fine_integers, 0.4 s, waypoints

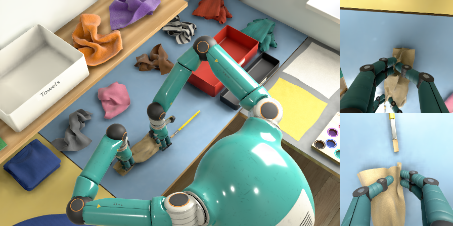R 433 -34 15, -1 0 -100, -99 13 1, 13, tips 0 -15 143, 12 15 145, -12 15 145. L 462 147 59, 1 -1 -100, 100 0 1, 0, tips 0 6 143, 12 -7 145, -12 -8 145. Base. Camera -264 627 1614, 39 -41 -82, -76 -65 -4
43319,-3391,1465,20618,-23598,-192,1253,0,-1452,14251,1151,1492,14468,-1152,1531,14468,46232,14655,5947,22179,22102,-18,0,0,587,14276,1152,-724,14527,-1152,-769,14532,0,0,0

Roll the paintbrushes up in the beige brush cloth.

43232,-3425,1158,20520,-23627,-123,0,0,-476,14009,1152,692,14268,-1152,731,14268,46223,14670,6058,22177,22101,-13,19,0,-104,13967,1151,-86,14293,-1151,-166,14284,1,4,-1
